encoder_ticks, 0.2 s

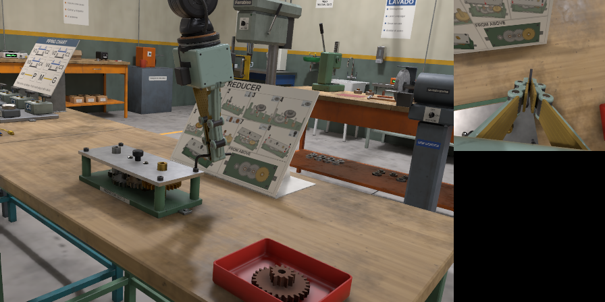R joints 21 29 116 3 22 -7, 720 -264 125, 22 -6 -97, -30 -96 0, 4. Torso joints 81. Base. Camera 36 -883 356, 74 63 -24, 66 -75 7
2292,2372,3364,2085,2303,1968,4,81,0,0,2048

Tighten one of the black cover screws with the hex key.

2284,2369,3368,1984,2302,2202,0,81,0,0,2048
